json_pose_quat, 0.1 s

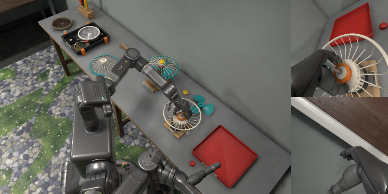R 399 -348 678, 99 3 12, 3 -100 2, 96, tips 15 -12 123, 21 106 124, 4 106 125, -13 107 122, -28 104 102. L 491 221 122, -1 0 -100, -91 42 1, 64, tips 15 -8 124, 24 -86 126, 7 -87 126, -10 -41 64, -22 -39 56. Base. Camera 155 -478 1298, 9 59 -80, 99 -13 1
{"right": {"position": [0.399, -0.348, 0.678], "rotation": [0.003, -0.662, -0.019, -0.749], "gripper": 0.096, "thumb": [0.015, -0.012, 0.123], "index": [0.021, 0.106, 0.124], "middle": [0.004, 0.106, 0.125], "ring": [-0.013, 0.107, 0.122], "little": [-0.028, 0.104, 0.102]}, "left": {"position": [0.491, 0.221, 0.122], "rotation": [0.004, 0.539, -0.842, -0.005], "gripper": 0.064, "thumb": [0.015, -0.008, 0.124], "index": [0.024, -0.086, 0.126], "middle": [0.007, -0.087, 0.126], "ring": [-0.010, -0.041, 0.064], "little": [-0.022, -0.039, 0.056]}, "base": [0.000, 0.000, 0.000]}

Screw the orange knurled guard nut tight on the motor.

{"left": {"position": [0.492, 0.221, 0.123], "rotation": [0.005, 0.680, -0.733, -0.004], "thumb": [0.015, -0.007, 0.124], "index": [0.024, -0.086, 0.125], "middle": [0.007, -0.086, 0.126], "ring": [-0.010, -0.040, 0.065], "little": [-0.021, -0.039, 0.058]}}
